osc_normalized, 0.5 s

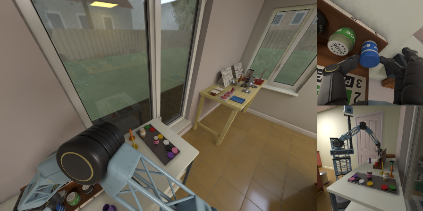R 76 826 111, 3 31 -95, -99 17 2, 48, tips 0 -38 175, 30 96 176, 0 33 176, -30 96 175. Base. Camera 27 216 929, 81 14 -57, 17 -99 0

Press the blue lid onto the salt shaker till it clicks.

[0.001, 0.001, 0.103, 0.000, 0.000, 0.000, 0.57, 0.000, 0.000, 0.000, 0.000, 0.000, 0.000, 0.000, 0.000, 0.000, 0.000, 0.000, 0.000, 0.000, 0.000, 0.000]
